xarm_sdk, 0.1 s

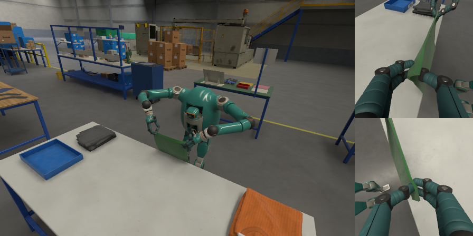R 538 -125 202, 17 51 -84, 95 -32 0, 0, tips 0 -5 142, 12 6 144, -12 7 144. L 545 130 200, 25 -74 -62, -95 -32 -1, 0, tips 0 4 141, 12 -7 144, -12 -7 145. Base. Camera 1439 566 909, -78 -44 -45, -51 86 5
right.set_servo_cartesian([538.4, -125.4, 202.1, 179.9, -32.7, 71.4])
right.set_gripper_position(0)
right.move_thumb(0.0, -4.7, 141.8)
right.move_index(11.5, 5.9, 143.7)
right.move_middle(-11.5, 7.2, 144.0)
left.set_servo_cartesian([544.9, 129.6, 199.8, -179.3, -51.5, -72.1])
left.set_gripper_position(0)
left.move_thumb(0.0, 4.0, 141.1)
left.move_index(11.5, -7.1, 144.0)
left.move_middle(-11.5, -7.1, 144.5)
base.move(0.0, 0.0, 0.0)

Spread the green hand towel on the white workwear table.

right.set_servo_cartesian([559.3, -125.2, 180.1, 180.1, -33.1, 69.3])
right.move_thumb(0.0, 15.9, 128.5)
right.move_index(11.5, -10.8, 135.0)
right.move_middle(-11.5, -10.1, 135.4)
left.set_servo_cartesian([565.3, 130.8, 177.2, -179.0, -51.0, -70.3])
left.move_thumb(0.0, -16.0, 128.3)
left.move_index(11.5, 9.5, 135.5)
left.move_middle(-11.5, 11.7, 134.6)
base.move(0.1, 0.0, 0.0)
